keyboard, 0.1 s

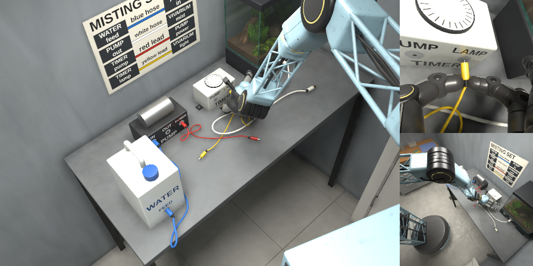R 48 1069 1040, -17 62 76, 79 -38 48, 4, tips 0 -16 158, 30 95 176, 0 11 159, -30 96 176. Camera 1106, -6 78 63, 100 8 0

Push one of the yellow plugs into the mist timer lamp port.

> a2 w2 x4
